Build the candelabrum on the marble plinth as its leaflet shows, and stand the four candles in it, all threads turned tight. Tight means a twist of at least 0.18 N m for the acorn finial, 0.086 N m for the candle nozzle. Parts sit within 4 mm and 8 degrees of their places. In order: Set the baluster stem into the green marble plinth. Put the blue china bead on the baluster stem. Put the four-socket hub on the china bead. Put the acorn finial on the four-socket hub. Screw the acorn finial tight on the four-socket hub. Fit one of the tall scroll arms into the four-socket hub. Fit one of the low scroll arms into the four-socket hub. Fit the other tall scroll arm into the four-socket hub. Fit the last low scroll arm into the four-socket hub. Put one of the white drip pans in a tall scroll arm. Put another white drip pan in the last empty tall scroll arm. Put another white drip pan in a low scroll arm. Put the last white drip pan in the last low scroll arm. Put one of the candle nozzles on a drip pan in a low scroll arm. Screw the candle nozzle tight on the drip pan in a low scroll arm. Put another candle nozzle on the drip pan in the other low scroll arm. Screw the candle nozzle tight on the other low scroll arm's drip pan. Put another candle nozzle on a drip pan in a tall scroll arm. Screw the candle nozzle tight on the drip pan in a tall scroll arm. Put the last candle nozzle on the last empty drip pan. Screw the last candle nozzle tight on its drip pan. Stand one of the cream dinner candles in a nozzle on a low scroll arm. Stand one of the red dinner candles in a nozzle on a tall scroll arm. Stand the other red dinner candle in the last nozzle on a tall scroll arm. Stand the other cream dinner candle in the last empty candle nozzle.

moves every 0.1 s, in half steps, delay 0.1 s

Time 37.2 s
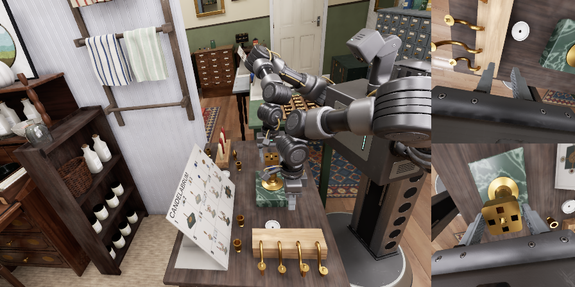C531 R538651455500600500401500513068e538558513 L541650392500600500511500599031e581553350

R500472500
R500450502499502504500
R497432508497506508500
R489436516491512517478
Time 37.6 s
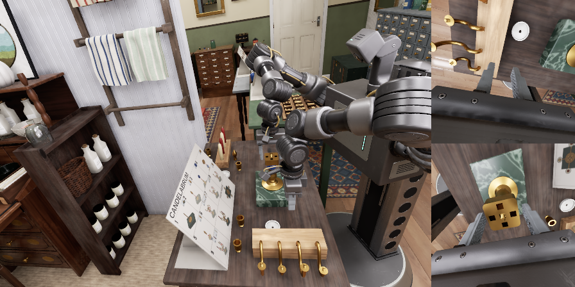C531 R537646455500600500401500513068e540555515 L541650392500600500511500599031e581553350

R478454529483518527500
R470478541477524534500
R466494553475532536500e516492576
R461510568476542530500e510504577
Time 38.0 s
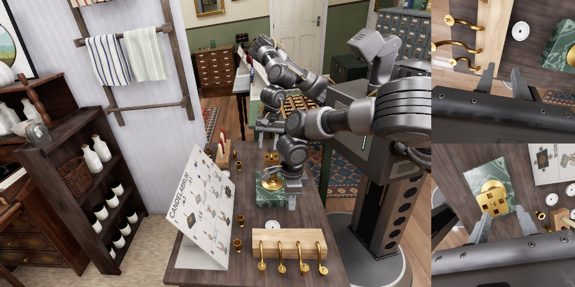C531 R534636460482598490404485525046e544550526 L541650392500600500511500599031e581553350

R455528587476554522500e499522583
R450542603478560510500e489540590
R449552611480564500500e489550590
R451558611483564495500e492556586
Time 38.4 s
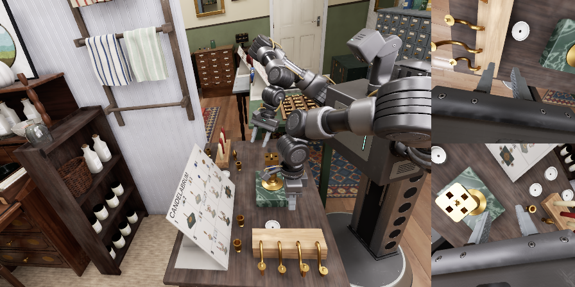C531 R525641476462591484422478559046e545554543 L541650392499600500511500599031e581553350

R456560608485566491500e493560580
R456560608488566490500e498560575
R456562608490566490500e501560571
R456562608489564492500e506558568
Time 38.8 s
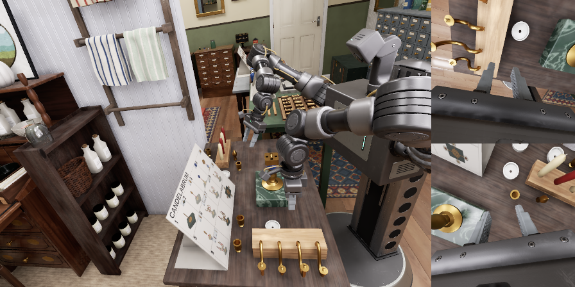C531 R516651495462592490451489586046e543566560 L541650392500600500511500599031e581553350

R458560608489564494500e509558561
R460558596491558496500
R465556577494546497500
R472550550498532500500
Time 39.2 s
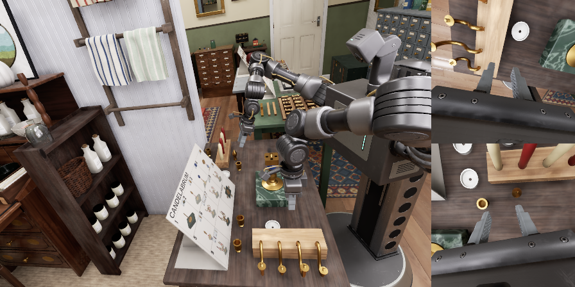C531 R507665519465594500497499600046e545577573 L541650392500600500511500599031e581553350

R480542523
R489528506500504500500
hold
R500502500
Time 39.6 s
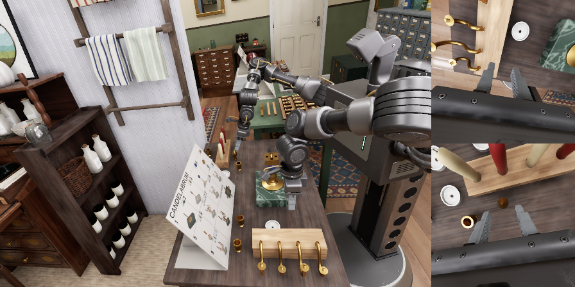C531 R502674526466594504512500599046e544584575 L541650392500600500511500599031e581553350

hold
hold
R496510499
R492522499
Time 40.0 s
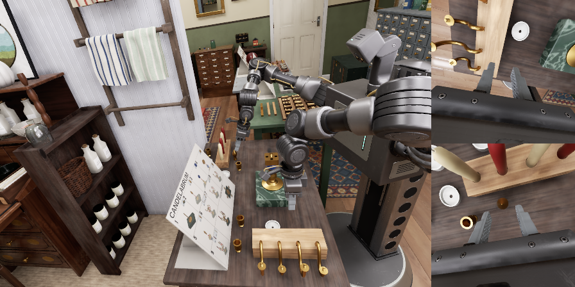C531 R502674526466594504512500599046e544584575 L541650392500600500511500599031e581553350

R488532500
R486536501
R486540501e488538500
R486542501e488542500
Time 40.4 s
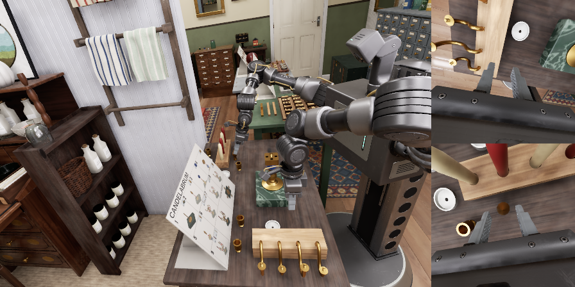C531 R499681526467594504512500599046e542588574 L541650392500600500511500599031e581553350

R487538502
R489530502500500502468
R494516501
R498506500
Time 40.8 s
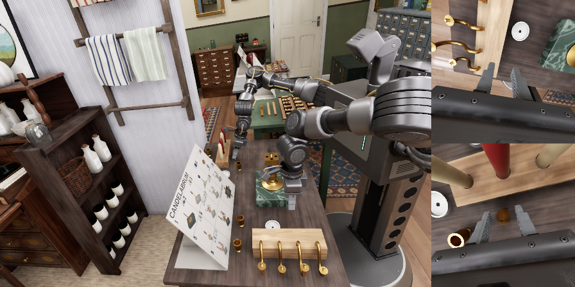C531 R497688526466594504512500599036e540595574 L541650392500600500511500599031e581553350

hold
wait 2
R500496500
R502478500
R503456494500494498500
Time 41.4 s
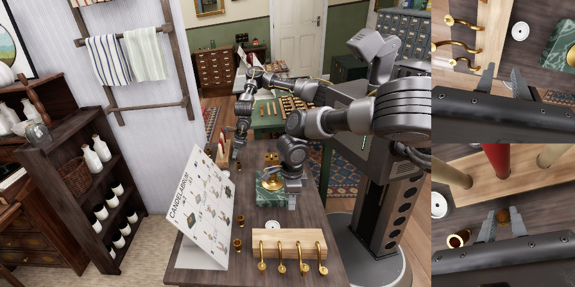C531 R497688526466594504512500599025e539595574 L541650392500600500511500599031e581553350

R513440476505476493500
R525432454510454488500
R534434437513436482500e491442460
R537440430514428480500
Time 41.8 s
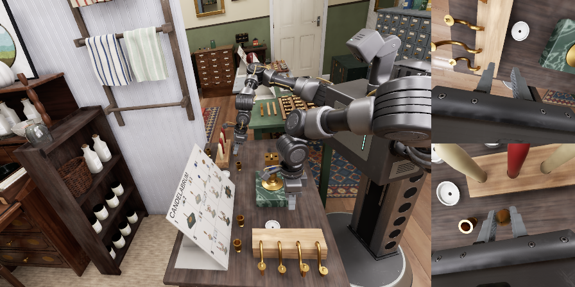C531 R499677522469595502496497600025e540588572 L541650392500600500511500599031e581553350

R540442426512422482500
R542444426509422483500
R542444426505420483500
R540444426503420484500e498456455
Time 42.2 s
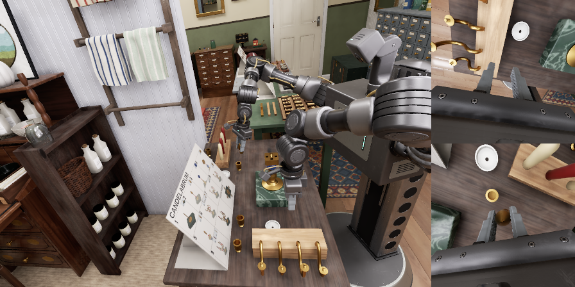C531 R506667509480598498452492587025e538578564 L541650392500600500511500599031e581553350

R541444424501420486500e500456455
R540442426498420487500e501458453
R540442426496420487500e500464455
R540444426492420486500e502466456
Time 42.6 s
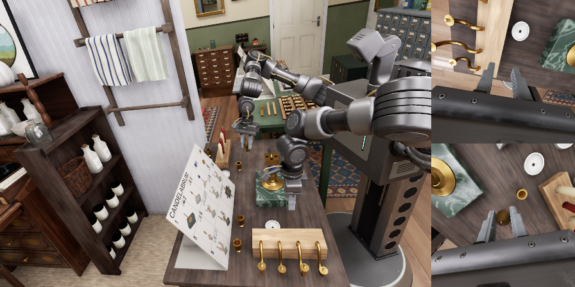C531 R516655493494600492409498542025e538570555 L541650392500600500511500599031e581553350

R540444426490422490500
R540442428487422492500
R540442426485422491500
R540442426483422493500
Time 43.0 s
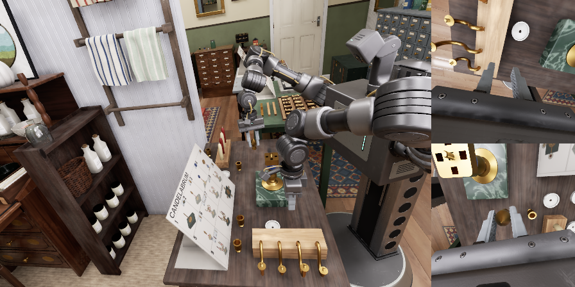C531 R524643478508599487401506488025e539563546 L541650392500600500511500599031e581553350

R540442426479422494500
R539446430479426494500
R536456438478434496500e505478460
R528474448480446496500
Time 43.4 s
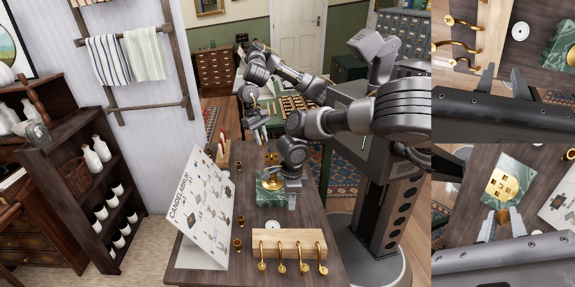C531 R532632463521596482421506439025e540558537 L541650392500600500511500599031e581553350

R518500469486466497500
R506524487494484499500
R500524498
hold
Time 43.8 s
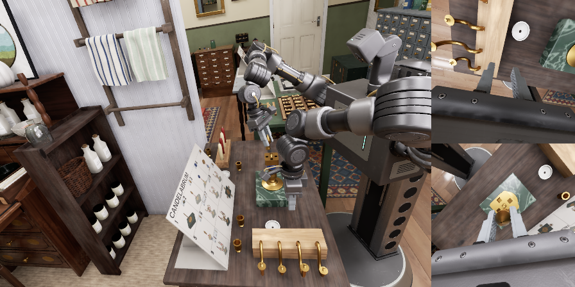C531 R536631456528594480440500420025e539558532 L541650392500600500511500599031e581553350

hold
R502498500
hold
R502500500
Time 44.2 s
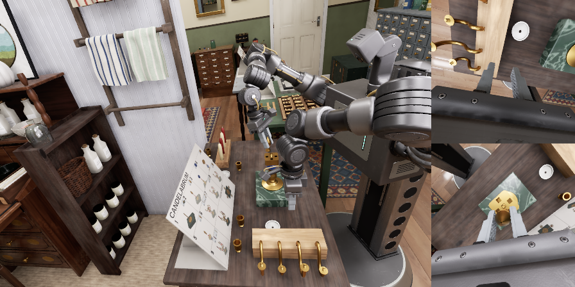C531 R536632456528594480441500419025e538559532 L541650392500600500511500599031e581553350

R505500497
R509502494
R509502494
R509502494500502500500
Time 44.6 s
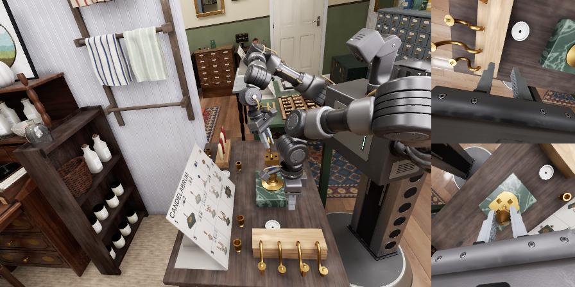C531 R537632455528594480441500420025e538559532 L541650392500600500511500599031e581553350

R509502494
R509504496
R507506497
R502508498
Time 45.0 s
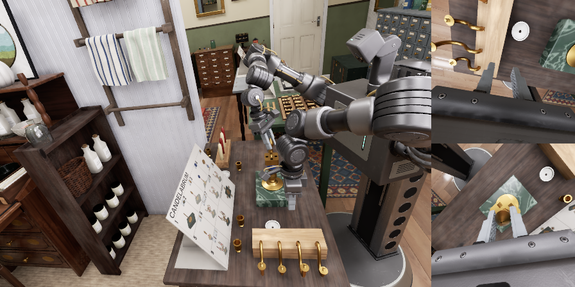C531 R538633454527594479440500420025e538559531 L541650392500600500511500599031e581553350

R500510498
R500510500
R500510500
R500510500
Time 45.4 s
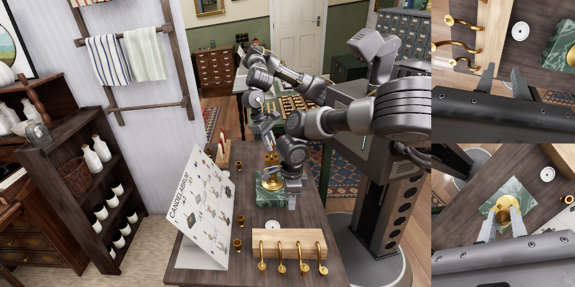C531 R539635454527594479440500420025e537560531 L541650392500600500511500599031e581553350

R502512500
R502512500
R500510500
R500508500
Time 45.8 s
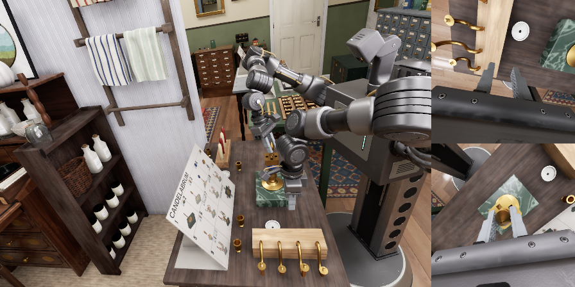C531 R539637454527594479440500420025e536562531 L541650392500600500511500599031e581553350

hold
R502504500
hold
hold
R500500500
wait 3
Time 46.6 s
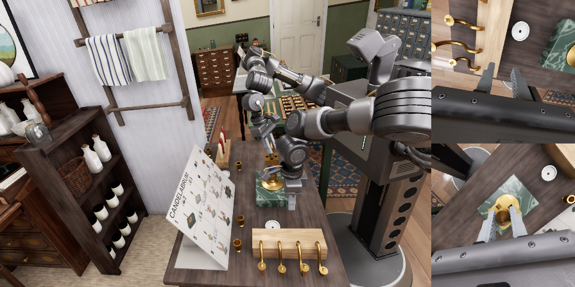C531 R539638454527594479440500420025e536562531 L541650392500600500511500599031e581553350

R500500500500500500512
hold
hold
hold
R500500500500496502500
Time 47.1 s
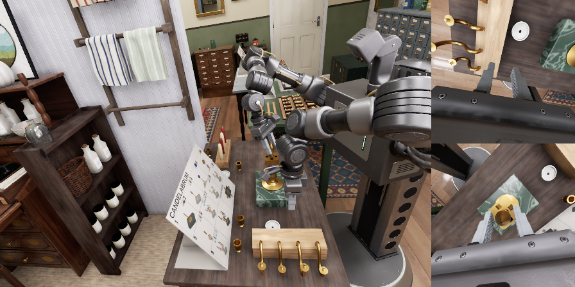C531 R539638454527594479440500420037e536562531 L541650392500600500511500599031e581553350

R502502500501486508500
R502504502501474514500
R500502502502460521500
R498500502503446527500
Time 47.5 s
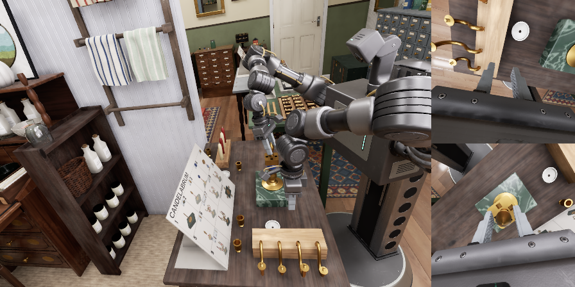C531 R539638454523596483450497413037e537560529 L541650392500600500511500599031e581553350

R498498502504434531500
R497498504509430530500
R497498504509436526500
R496498501510448520500
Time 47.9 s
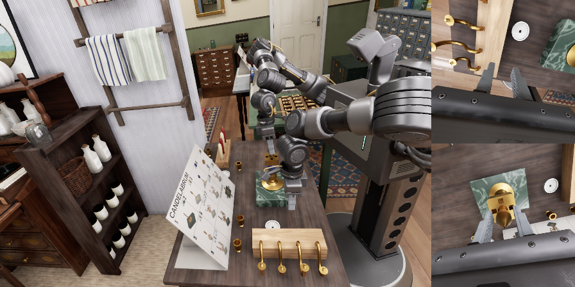C531 R538638455509599494494495400037e542553521 L541650392500600500511500599031e581553350

R496500501508462514500
R498500502504476509476
R500498502503488505500
hold
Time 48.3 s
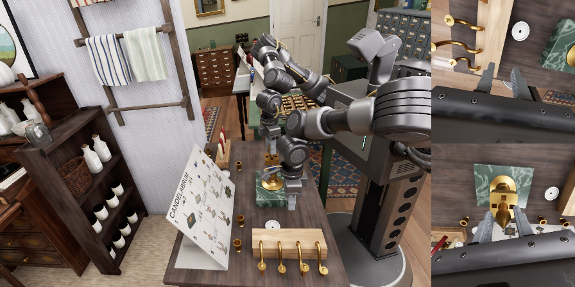C531 R537638455501600499517499401037e546548516 L541650392500600500511500599031e581553350

hold
hold
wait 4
R502500500500532500500e500500500
R502500500500566500500
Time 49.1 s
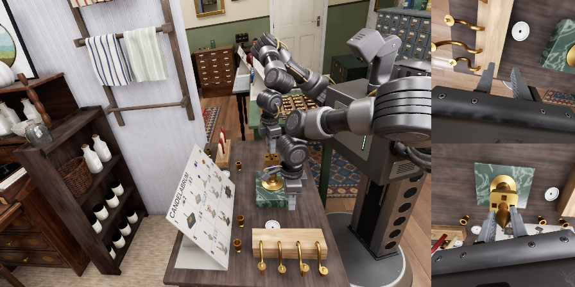C531 R537638455500600500519500402025e546548515 L541650392500600500511500599031e581553350

R502500500500598500500
R502500500500616500500
R502500500500624500500e489512504
R502500500500626500500
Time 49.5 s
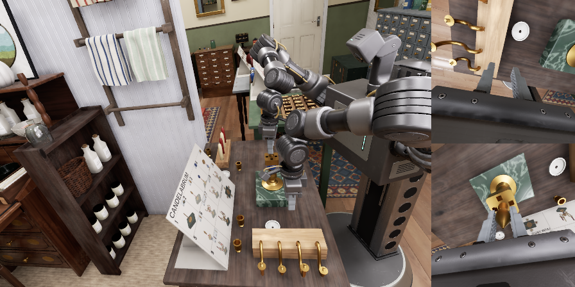C531 R537638455500600500461500408025e544550515 L541650392500600500511500599031e581553350

R502500500500626500500
R500500500500628500500
R500500500500626500500e489512504
R502500500500626500500
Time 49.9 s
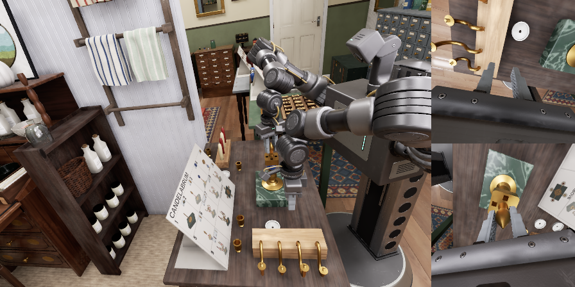C531 R537638455500600500408500461025e542553516 L541650392500600500511500599031e581553350

R502500500500626500500
R502500500500628500500e500500502
R502500500500626500500e508490501
R502500500500626500500
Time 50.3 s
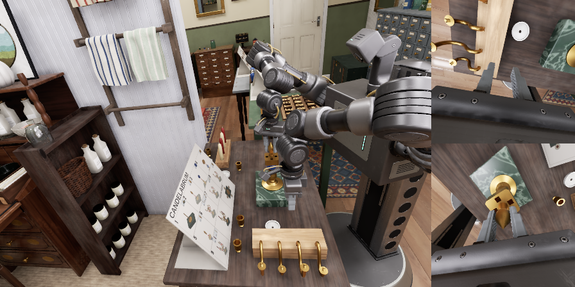C531 R537638455500600500416500555025e540554516 L541650392500600500511500599031e581553350

R500500500500626500500
R500500500500628500500e500500500
R500500500500628500500e506490499
R500500500500628500500
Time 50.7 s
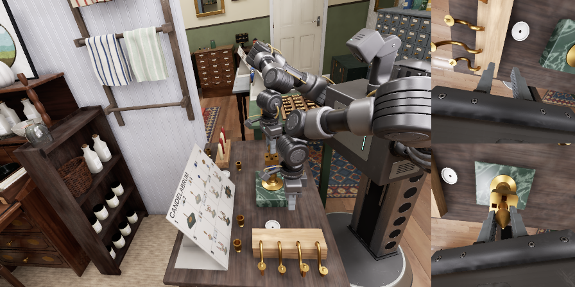C531 R538638455500600500488500599025e540555516 L541650392500600500511500599031e581553350

R500500500500626500500
R500500500500626500500e502500500
R500500500500626500500e508490499
R502500500500626500500
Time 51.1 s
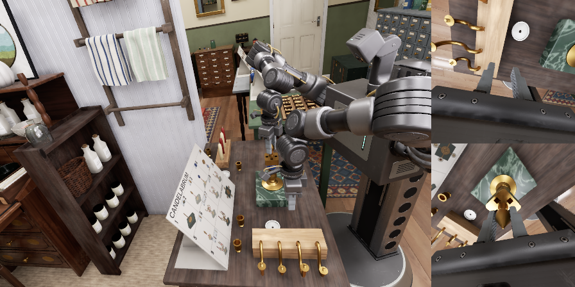C531 R537638455500600500561500580025e540555516 L541650392500600500511500599031e581553350

R500500500500626500500e494506501
R500500500500626500500e502498498
R500500500500628500500e506492499
R500500500500624500500
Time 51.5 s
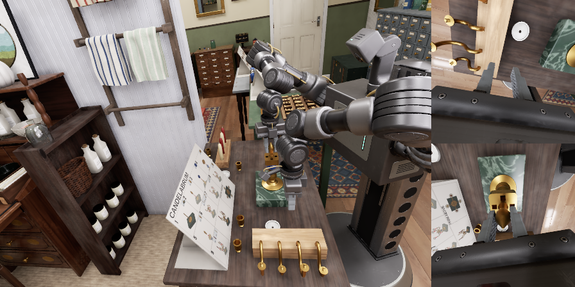C531 R537638455500600500600500495025e540554516 L541650392500600500511500599031e581553350

R500500500500606500500
R500500500500580500500e496506501
R502500500500546500500
hold
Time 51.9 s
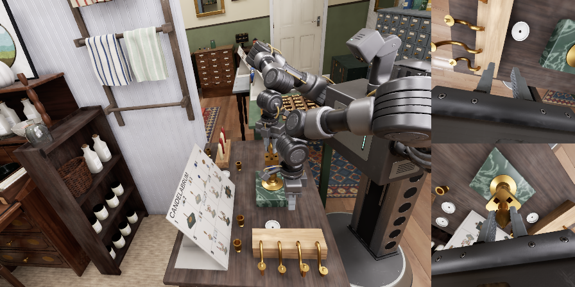C531 R537638455500600500575500433025e540555516 L541650392500600500511500599031e581553350

R500500500500504500500
hold
hold
R502500500500500500510
hold
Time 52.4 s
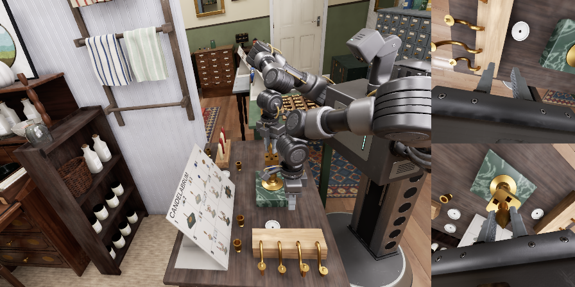C531 R537638455500600500564500424025e540555516 L541650392500600500511500599031e581553350

hold
R500500500
R500500500500482500500
R500500500500452500500
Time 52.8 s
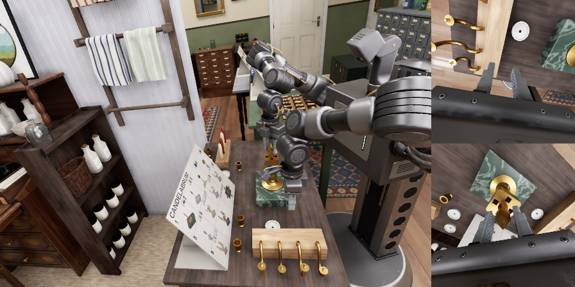C531 R538638455500600500565500424035e540555516 L541650392500600500511500599031e581553350

R500500500500420500500
R500500502500394500500e510486500
R500500502500380500500
R502498500500374500500
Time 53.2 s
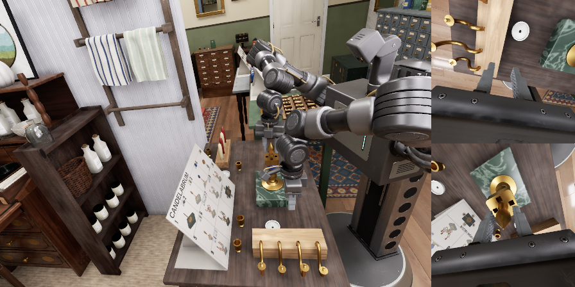C531 R537638455500600500596500473035e541554516 L541650392500600500511500599031e581553350

R500498500500372500500e513486496
R500500500500372500500
R500500500500374500500
R502500500500374500500e515484497
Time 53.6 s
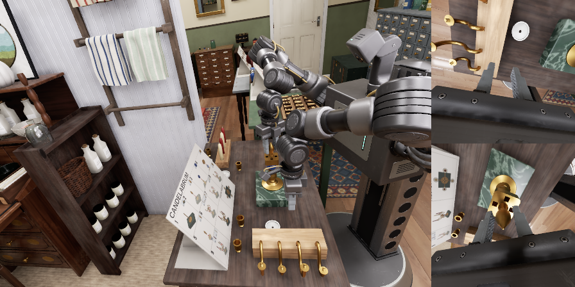C531 R538638455500600500583500556035e543551516 L541650392500600500511500599031e581553350

R500498500500372500500
R500500500500372502500
R500500500500372502500e513486496
R500500500500374500500
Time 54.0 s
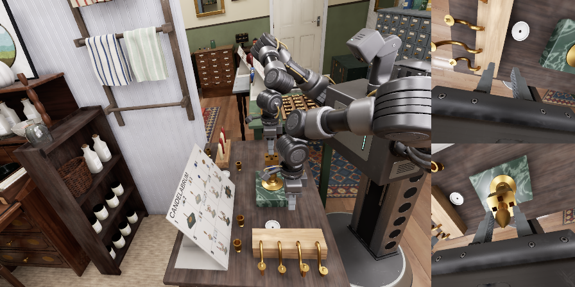C531 R538638455500600500520500598035e546548515 L541650392500600500511500599031e581553350

R500500500500372500500
R500498500500372500500e517484495
R500500502500374500500
R500498500500374500500
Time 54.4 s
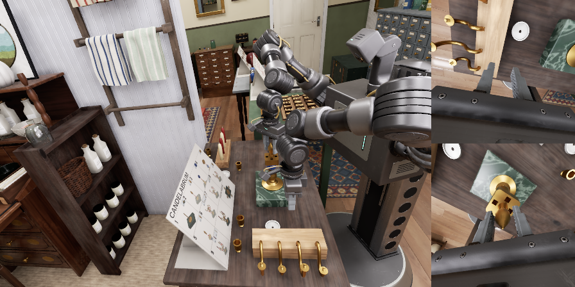C531 R537638455500600500430500571035e548545514 L541650392500600500511500599031e581553350

R500500498500374500500e515486495
R500500500500372500500
R500500500500372500500
R500498500500372500500e517484495
